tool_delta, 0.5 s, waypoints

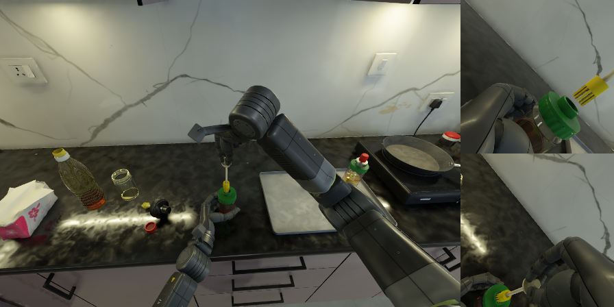R -12 353 397, 1 100 3, -39 -3 92, 4, tips 14 36 124, 24 53 125, 6 57 126, -11 43 56, -22 42 51. L -7 560 405, 78 13 61, 62 -1 -79, 71, tips 15 -4 124, 21 -90 126, 4 -90 125, -13 -90 122, -27 -90 109. Base. Head -3 40. Camera 623, 0 64 77, 100 0 0

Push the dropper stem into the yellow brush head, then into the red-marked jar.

R498499501500500500496t501517494i498492497m499491496r500500500l500500500 L500500500500500500499t500500500i500499500m500500500r500500500l499499500 B500500500 E501500
